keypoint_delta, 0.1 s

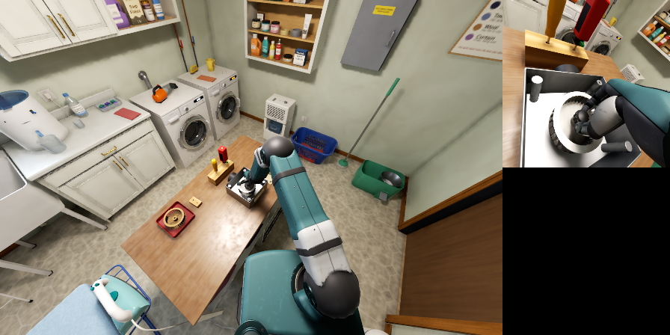R -27 881 578, -12 99 -9, -14 7 99, 12, tips 12 27 124, 16 65 125, 7 44 64. Base. Camera 955, 0 78 63, 100 0 0

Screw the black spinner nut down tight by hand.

R533509487428486536445485512t505507498i500492497m500500499 B500500500
